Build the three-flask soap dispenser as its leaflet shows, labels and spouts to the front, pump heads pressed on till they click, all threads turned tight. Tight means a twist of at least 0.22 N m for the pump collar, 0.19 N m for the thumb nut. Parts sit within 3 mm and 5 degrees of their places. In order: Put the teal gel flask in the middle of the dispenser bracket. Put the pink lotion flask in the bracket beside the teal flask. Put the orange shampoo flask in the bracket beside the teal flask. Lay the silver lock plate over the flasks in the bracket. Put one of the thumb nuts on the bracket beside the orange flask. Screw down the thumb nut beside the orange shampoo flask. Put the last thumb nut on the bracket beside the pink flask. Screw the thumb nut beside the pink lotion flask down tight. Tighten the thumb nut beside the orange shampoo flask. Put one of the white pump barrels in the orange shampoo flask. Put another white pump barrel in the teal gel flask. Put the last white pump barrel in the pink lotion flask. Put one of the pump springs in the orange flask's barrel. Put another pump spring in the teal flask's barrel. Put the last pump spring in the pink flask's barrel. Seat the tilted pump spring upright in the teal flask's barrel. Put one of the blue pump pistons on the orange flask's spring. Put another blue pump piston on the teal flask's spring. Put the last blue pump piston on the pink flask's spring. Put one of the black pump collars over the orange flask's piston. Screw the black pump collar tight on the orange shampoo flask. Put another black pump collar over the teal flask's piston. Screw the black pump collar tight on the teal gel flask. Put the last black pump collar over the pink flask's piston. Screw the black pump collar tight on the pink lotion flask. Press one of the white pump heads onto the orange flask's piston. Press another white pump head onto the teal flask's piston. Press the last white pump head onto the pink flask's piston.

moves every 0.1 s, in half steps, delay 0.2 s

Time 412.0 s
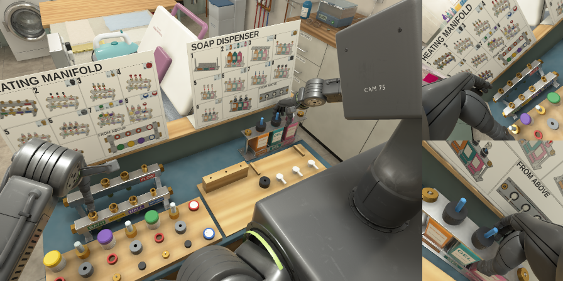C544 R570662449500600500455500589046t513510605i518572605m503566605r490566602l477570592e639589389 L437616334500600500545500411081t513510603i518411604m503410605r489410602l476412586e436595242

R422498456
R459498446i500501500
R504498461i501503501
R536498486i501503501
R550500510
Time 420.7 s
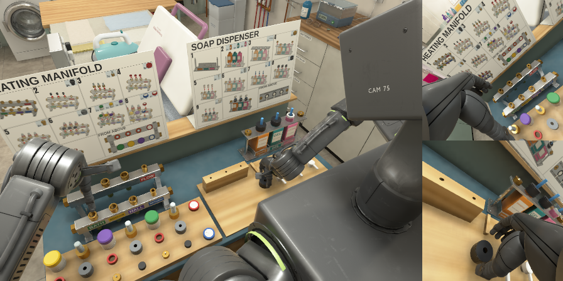C544 R550686397500600500489500599056t512505604i518574606m504574606r489574602l477575592e611602398 L437616334500600500545500411081t513510603i518411604m503410605r489410602l476412586e436595242

R504528499
R504532499i500496500m500495500r500495500l500496500
R502524500t500505500i500495500m500495500r500495500l499496500
R502514500500500502500t500504500m500494500r500495500l499496500
Rt500504500i500495500m500494500r500495500l500496500
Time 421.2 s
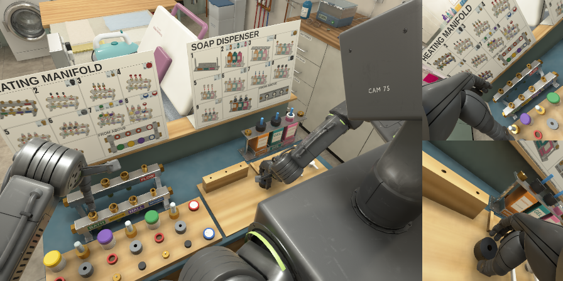C544 R550691397501600500489500599046t513511604i518569606m504569606r489569602l477570592e611604398 L437616334500600500545500411081t513510603i518411604m503410605r489410602l476412586e436595242

Rt500504500i500495500m500494500r500495500l500496500
Rt500504500i500494500m500494500r500495500l500496500
Rt500499500i500494500m500499500r500495500l500496500
R502496500i500494500m500500499r500495500l500496500
R505480507500498500500t500506499i500498499m500497499r500495500l500494500
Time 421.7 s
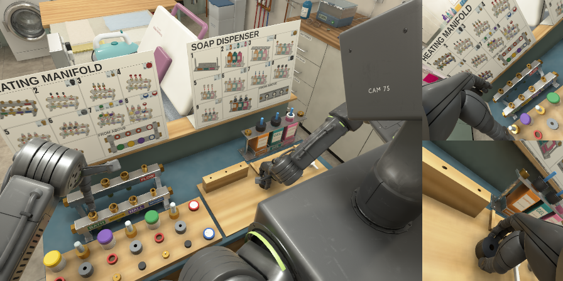C544 R550692397500600500489500599034t513514605i518561606m504561606r489560602l477563592e611606398 L437616334500600500545500411081t513510603i518411604m503410605r489410602l476412586e436595242

R513460520500494500500t501514498i500497499m500496499e529462502
R525440545500490500500t501512498i500498499e552440498
R537430567500488500500t501508499
R544426584500488500500t500508499i499495499m500496499l500499500e594448477
R549426589500488500500t500510499i499494499m500495499e604474463
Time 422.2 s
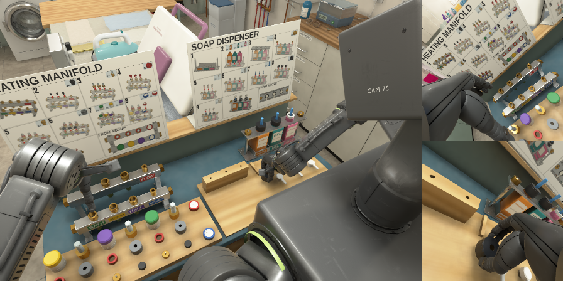C544 R553683404500600500484500599033t513516604i518561605m503561606r489555602l477557592e619597397 L437616334500600500545500411081t513510603i518411604m503410605r489410602l476412586e436595242

R549426591500488500500t500511498i499493498m500495498
R551426591500486500500t501513497m500494498
R549426591500486500500t501515497i500492498
R547424592502486502500
R547424592502486502500
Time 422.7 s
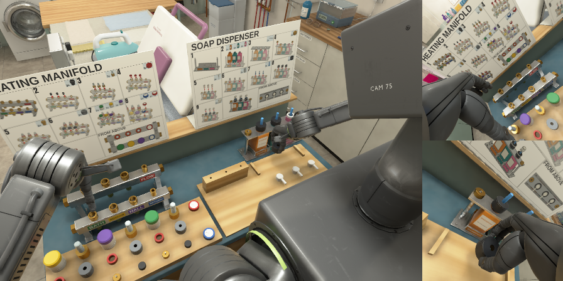C544 R563669422500600499475501597032t513516604i517561605m503560605r489555602l477556592e635592391 L437616334500600500545500411081t513510603i518411604m503410605r489410602l476412586e436595242

R549426591502486500500
R549428591502486500500
R549432591500486500500
R547450592502484500500e496482501
R544474586502482500500e487490508
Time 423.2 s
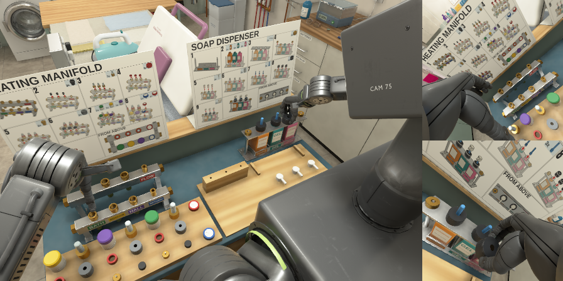C544 R573653443500600500465500594032t513516604i518561605m503560605r489555602l477556592e644586385 L437616334500600500545500411081t513510603i518411604m503410605r489410602l476412586e436595242

R532506560502486500500e485500510
R517528530e487512510
R507528507
Rt500512498i500494499
Rt499510499i500495500m501496499
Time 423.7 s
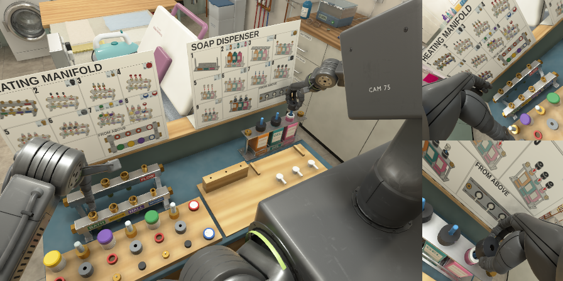C544 R580651457500600500456500590032t513516604i518561605m503560605r489555602l477556592e643585386 L437616334500600500545500411081t513510603i518411604m503410605r489410602l476412586e436595242

hold
Rt500510498
R500502498500498500500
R498510500502498498500
R498516500
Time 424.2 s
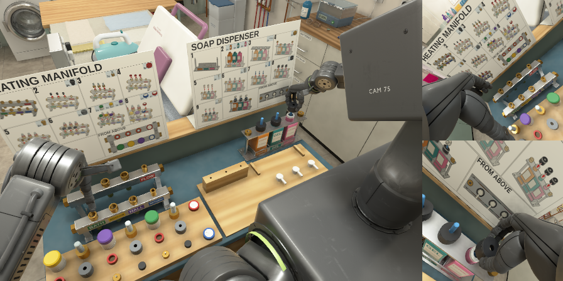C544 R580653457500600500455500590032t512516604i518561606m504561605r489555602l477556592e643585386 L437616334500600500545500411081t513510603i518411604m503410605r489410602l476412586e436595242

R498518500502500498500
R500518498
R502520498
R502522498
R502524498
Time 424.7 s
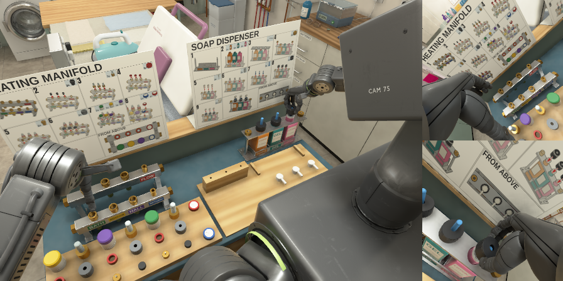C544 R580657457501600501455500589032t512516604i518561606m504561605r489555602l477556592e641587387 L437616334500600500545500411081t513510603i518411604m503410605r489410602l476412586e436595242

R500524498
R500518498
R500512498t502510499i499495499
hold
hold
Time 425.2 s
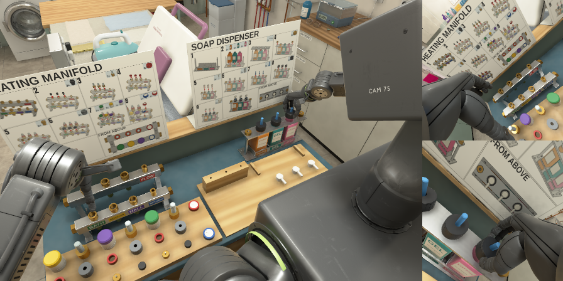C544 R580661457501600501455500589032t512516604i518561606m504561605r489555602l477556592e640588388 L437616334500600500545500411081t513510603i518411604m503410605r489410602l476412586e436595242

Rt502512498i500494499m500495499
Rt503514497m500494498
Rt503515497i500493498
Rt502511498i499494499m500495499
Rt500503500i500498500m500498500
Rt500499500i500501500m500501500r500501500l500501500
Rt500498500i500501500m500501500r500502500l500502500
Rt500498500i500502500m500502500r500503500l500503500
Rt500498500i500503500m500503500r500503500l500503500
Rt501495500i500507500m500506500r500507500l500507500
Rt501497500r500511500l500509500
Ri500503500l500508500
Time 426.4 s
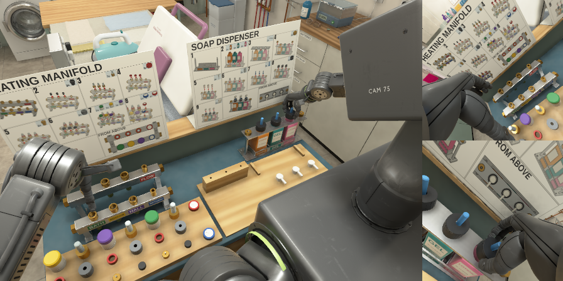C544 R580662457501600501455500589038t512513605i518563606m503563605r489558602l477559592e640589388 L437616334500600500545500411081t513510603i518411604m503410605r489410602l476412586e436595242

Rl500506500
R497498496
R475498482
R452498463498500502500
R462498453
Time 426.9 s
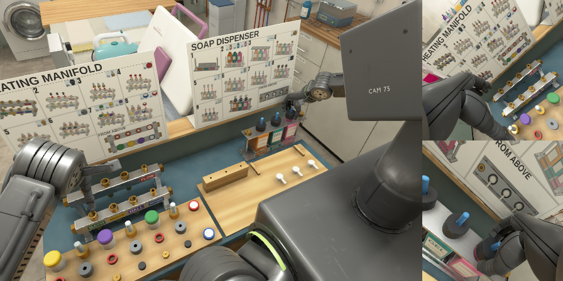C544 R580662457501600501455500589046t512510605i518568606m503568605r489568602l477570592e640589388 L437616334500600500545500411081t513510603i518411604m503410605r489410602l476412586e436595242

R491498455498500502500
R525498476
R542498499
R553500516r500494500
R560502523r499490500
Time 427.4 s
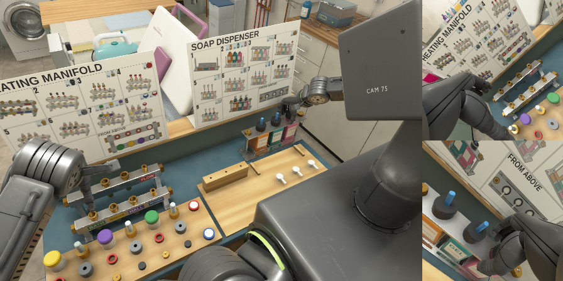C544 R575661450500600500455500589046t512510605i518568606m503568605r491575602l477571592e643589386 L437616334500600500545500411081t513510603i518411604m503410605r489410602l476412586e436595242

R567502524m499495499r499487500
R560502523m499490499r499489499
R524500525i498492500m499489499r499497500
R475500522i498487500r500502500
R429500497i499489499m500500501r500504500
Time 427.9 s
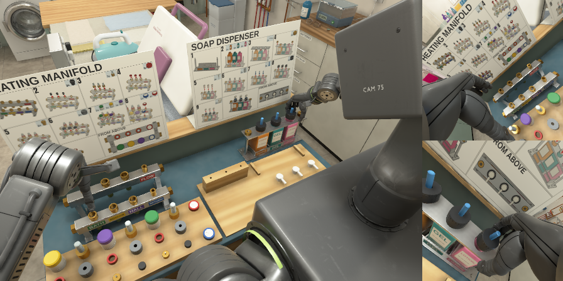C544 R586662455500600500455500589050t512510605i519577605m503569605r489565602l477571592e646590384 L437616334500600500545500411081t513510603i518411604m503410605r489410602l476412586e436596242

R412500467i500493499m500502500
R439498449
R482498450i500502501
R524498474i500504501
R544500499
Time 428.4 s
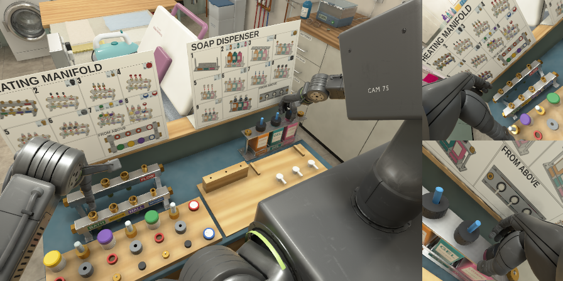C544 R574662452500600500455500589043t512510605i517564605m503568605r489569602l477571592e641590387 L437616334500600500545500411081t513510603i518411604m503410605r489410602l476412586e436595242

R555502518r500494500
R560502523r499489500
R567502524m499495500r499487500
R560502523m499490500r500489500
R524502525i499492500m500489500r500497500e483494511
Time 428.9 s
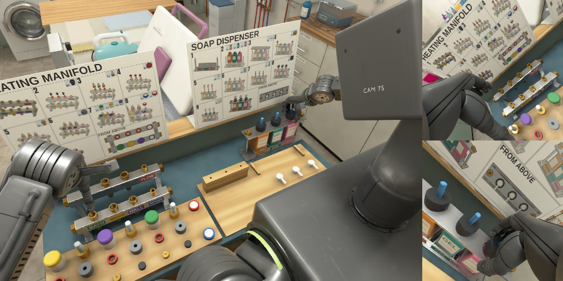C544 R581662453500600500454500589052t512510605i519573606m504577605r490571602l477571592e645591384 L436616334500600500545500411081t513510603i518411604m503410605r489410602l476412586e436596242

R475502522i499488500r500502500
R429500497i499489500m500500499r500504500
R410500468i499492499m500502500
R437498449i500495499m500503500
R482498450i500502500
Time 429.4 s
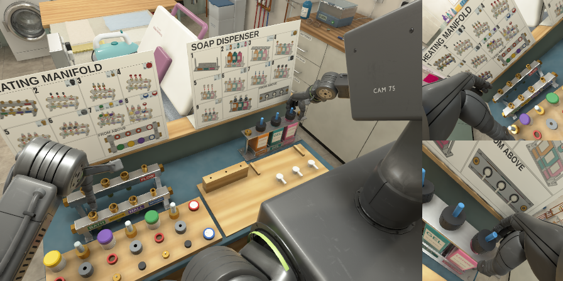C544 R582662457500600500455500589044t512510605i517568605m503565605r490567602l477571592e642590387 L438615334500600500545500411081t513510603i518411604m503410605r489410602l476412586e436595242

R524498474i501505501
R544500499
R555500518
R561500525r499490500
R567502524m499495500r499487500
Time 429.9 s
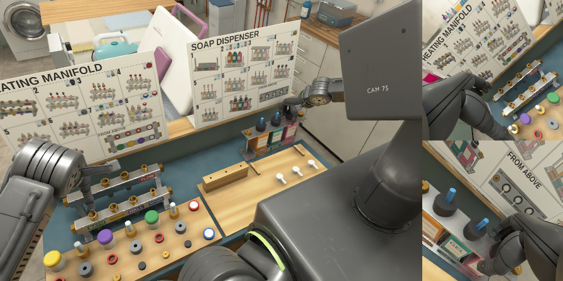C544 R576662450500600500454500589045t512510605i518567606m503569605r491577602l477571592e643590386 L437616334500600500545500411081t513510603i518411604m503410605r489410602l476412586e436595242

R560502523m498490499r499489500e507498493
R522502525i498492500m499489499r499497500e485496510
R475500522i498487500r500502500e460496529
R429500497i498489499m501500500r500504500e454496532
R412500467i499492499m500502500e463496524
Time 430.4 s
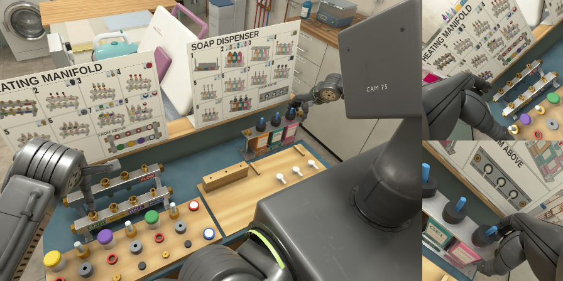C544 R587662456500600500455500589049t512510605i519575605m503567605r489565602l477571592e645590384 L437616334500600500545500411081t513510603i518411604m503410605r489410602l476412586e436595242

R437498449e487496508
R482496450i501502500
R524498474i501504501m500501500
R544500499i501504501
R555502518r500494500
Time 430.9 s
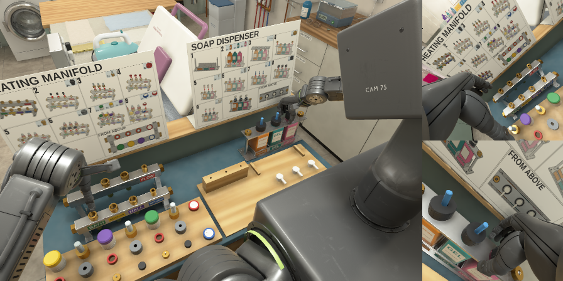C544 R574662451500600500455500589043t512510605i517563605m503567605r489569602l477571592e641589388 L437616334500600500545500411081t513510603i518411604m503410605r489410602l476412586e436595242

R561500525i500501500r499489500
R567500526m499495500r499487500
R560500523m499490500r499488499
R522500525i498492500m499489499r499497500
R480500525i498488500r500502500
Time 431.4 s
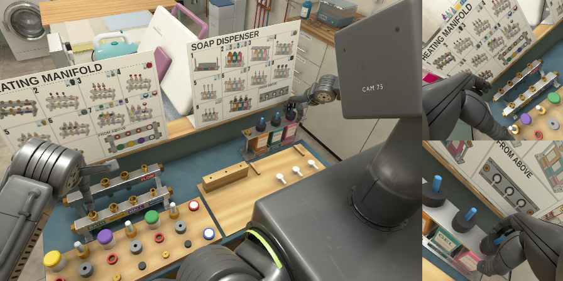C544 R584662455500600500454500589053t512510605i519577605m504574606r490567602l477571592e646590384 L436616334500600500545500411081t513510603i518411604m503410605r489410602l476412586e436596242

R465500522i499489500m500500499r500504500
Ri500493499m500502500
Ri500498500
Ri500503500
hold
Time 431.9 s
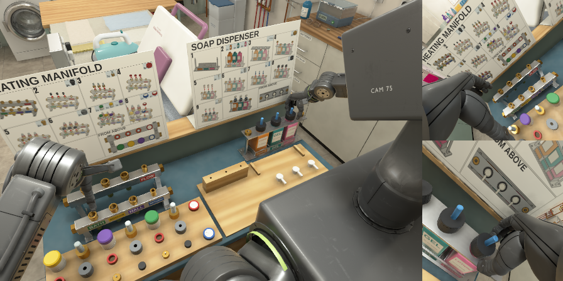C544 R582663459500600500455500589043t512510605i517564605m503567605r489568602l477571592e641590387 L437616334500600500545500411081t513510603i518411604m503410605r489410602l476412586e436595242

Rm500501500
hold
R480498487e491494506
R446498464i500501500e483494511
R439498447e487494508
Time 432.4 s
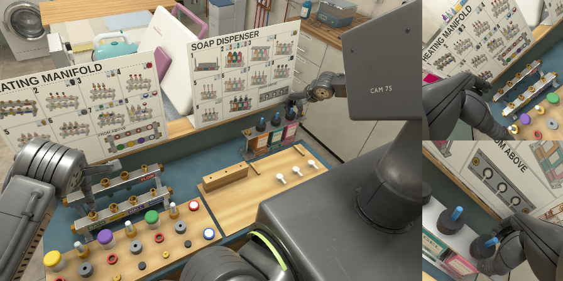C544 R582663459500600500455500589045t512510605i517567605m503568605r489568602l477571592e641590388 L437616334500600500545500411081t513510603i518411604m503410605r489410602l476412586e436595242

R467498443e504496497
R506498459e520496487
R534498486e526504484
R548500509e522504484
R558500521r499492500e518502487
